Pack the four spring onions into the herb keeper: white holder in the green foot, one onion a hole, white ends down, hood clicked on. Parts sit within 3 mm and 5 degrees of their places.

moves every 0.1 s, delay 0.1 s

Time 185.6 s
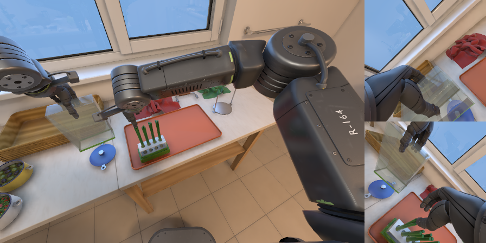C548 R460581325500600500448500585021t512522605i520556605m506556606r492534555l482532550e549526307 L417569329500600500547500412051t513498605i518434605m503434605r490435602l477428592e379524249 E497547

R523497501
R522501501
R515504501
R506506500
R502506499
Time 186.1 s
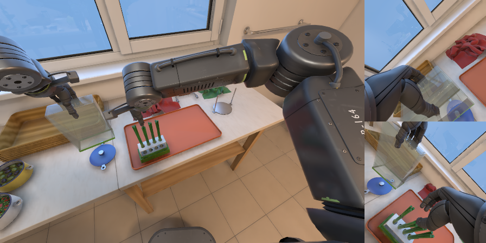C548 R466580326500600500448500585021t512522605i520556605m506556606r492534555l482532550e554526307 L417569329500600500547500412051t513498605i518434605m503434605r490435602l477428592e378524249 E497547

hold
hold
hold
Rt500501499
hold
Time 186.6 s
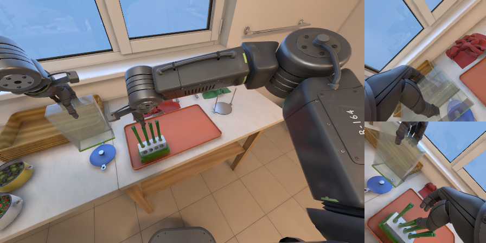C548 R466582326500600500448500585021t512522605i520556605m506556606r492534555l482532550e555527308 L417569329500600500547500412051t513498605i518434605m503434605r490435602l477428592e379524250 E497547

R499500500
R498499503
R497499505t500499500
R497499506t500499501
R498499505
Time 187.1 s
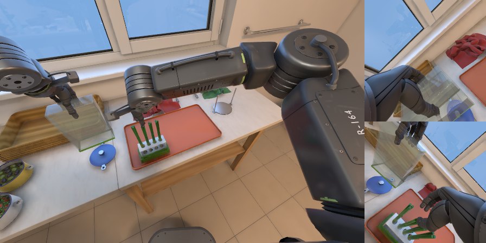C548 R466582327500600500448500585020t512523604i520556605m506556606r492534555l482532550e554527308 L417569329500600500547500412051t513498605i518434605m503434605r490435602l477428592e379524249 E497547

hold
hold
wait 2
R501498499
R501496499
R501493499 Lt500485500
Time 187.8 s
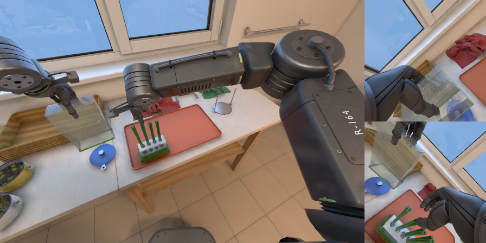C548 R465581328500600500448500585021t512522605i520556605m506556606r492534555l482532550e553528308 L417569329500600500547500412051t513498605i518434605m503434605r490435602l477428592e379524249 E497547

R498492498
R486494495e484495498
R474498491
R475502492
R484505494
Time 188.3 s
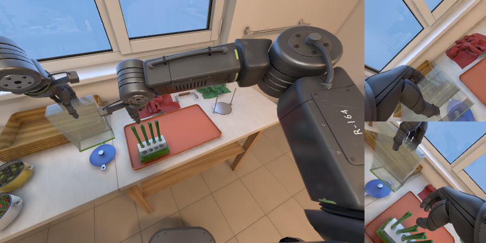C548 R461579327500600500448500585021t512522605i520556605m506556606r492534555l482532550e549526307 L417569329500600500547500412051t513498605i518434605m503434605r490435602l477428592e378524249 E497547

R495506497
R501505499
R502503499
hold
hold
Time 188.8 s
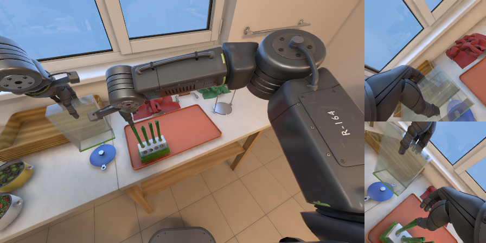C548 R457582326500600500448500585021t512522605i520556605m506556606r492534555l482532550e545527307 L417569329500600500547500412051t513498605i518434605m503434605r490435602l477428592e379524250 E497547

hold
hold
R505500498
R508500497
R510500497
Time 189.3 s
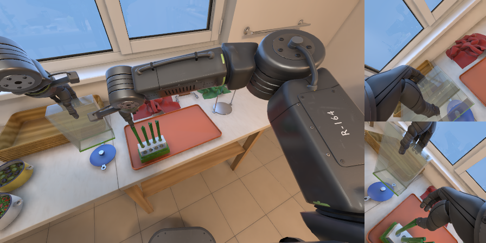C548 R457582326500600500448500585021t512523605i520556605m506556606r492534555l482532550e546527307 L417569329500600500547500412051t513498605i518434605m503434605r490435602l477428592e379524250 E497547

R510500497
Rt500500499
hold
R502500498
hold
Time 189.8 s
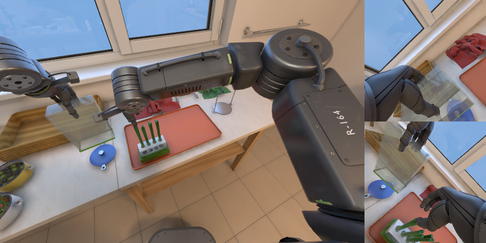C548 R460582325500600500448500585020t513523604i520556605m506556606r492534555l482532550e548527307 L417569329500600500547500412051t513498605i518434605m503434605r490435602l477428592e378524250 E497547

Rt500500501
hold
R502498499
R501497499
R501495499
R501492499
R507493499
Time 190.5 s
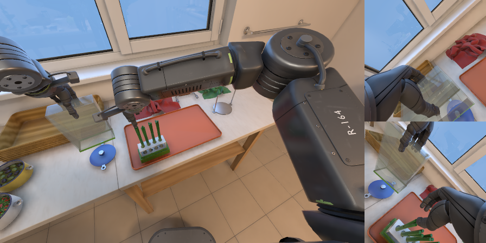C548 R460581325500600500448500585020t512523605i520556605m506556606r492534555l482532550e548527307 L417569329500600500547500412051t513498605i518434605m503434605r490435602l477428592e379524249 E497547

R517496499
R521501499
R517504499
R509506499
R503506499
